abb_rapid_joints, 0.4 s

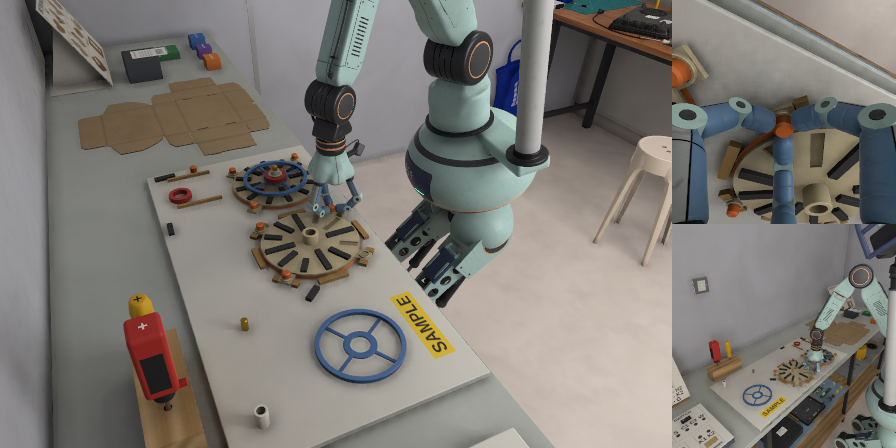R joints -24 21 127 -9 23 -58, 323 162 21, 1 1 -100, -1 100 1, 16, tips 0 -16 130, 14 7 131, -14 7 130. Torso joints 224. Base. Camera 603 1040 678, -25 -76 -60, -95 32 0
MoveAbsJ [-24.3,20.6,126.7,-9.2,23.4,-58.2], vmax, fine, tool0;
g_MoveTo 15.5;
Set_thumb [0.0,-16.4,129.5];
Set_index [13.8,7.2,130.6];
Set_middle [-13.6,7.2,130.5];
Set_torso [223.9];
Set_base [0.0,0.0,0.0];

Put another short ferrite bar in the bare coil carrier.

MoveAbsJ [-24.4,19.3,126.7,-8.7,24.8,-58.6], vmax, fine, tool0;
g_MoveTo 24.1;
Set_thumb [0.0,-20.8,131.7];
Set_index [17.9,10.4,131.6];
Set_middle [-17.7,10.4,131.4];
Set_base [-0.1,0.1,0.0];
